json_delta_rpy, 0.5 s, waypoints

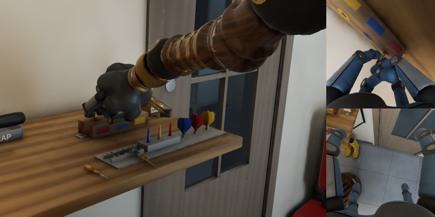R 592 -310 250, 56 31 -77, -5 -91 -40, 195, tips 0 -110 179, 109 0 179, 0 109 179, -109 0 179. L 713 287 60, 77 29 -57, -54 -20 -82, 0, tips 0 -19 148, 12 0 179, 0 24 107, -15 0 180. Base. Camera -262 566 363, 87 -41 -28, -41 -91 4

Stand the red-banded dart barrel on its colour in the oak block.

{"right": {"position": {"x": -0.3, "y": 0.1, "z": 0.2}, "rotation": {"roll": -0.1, "pitch": 0.0, "yaw": 0.0}, "thumb": {"thumb_x": 0.0, "thumb_y": 0.1, "thumb_z": 0.0}, "middle": {"middle_x": 0.0, "middle_y": -0.1, "middle_z": 0.0}}, "left": {"position": {"x": 0.1, "y": 0.1, "z": 0.2}, "rotation": {"roll": 0.0, "pitch": -0.1, "yaw": 0.0}, "thumb": {"thumb_x": 0.0, "thumb_y": -2.0, "thumb_z": -2.9}, "index": {"index_x": 0.7, "index_y": -2.5, "index_z": 0.2}, "middle": {"middle_x": 0.0, "middle_y": 0.6, "middle_z": 1.2}, "ring": {"ring_x": -0.2, "ring_y": 0.1, "ring_z": -1.0}}, "base": {"forward": 0.0, "left": 0.1, "turn_left": 0.0}}
